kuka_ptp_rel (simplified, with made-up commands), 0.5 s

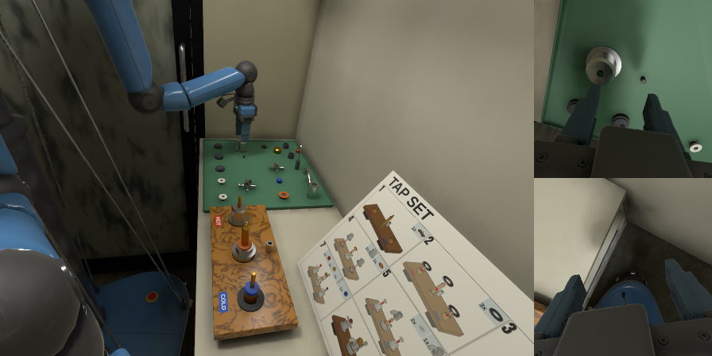R joints 43 -5 121 0 -102 0, 344 -463 132, 18 -16 -97, -68 -73 -1, 94. L joints 30 5 103 0 -108 -8, 410 404 84, 0 -1 -100, 37 -93 1, 52. Torso joints 792. Base. Camera 433 -507 511, 8 83 -56, 99 -2 11

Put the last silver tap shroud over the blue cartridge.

L: PTP_REL {A1 3.72, A2 1.82, A3 -4.97, A4 0.18, A5 2.85, A6 -0.63}
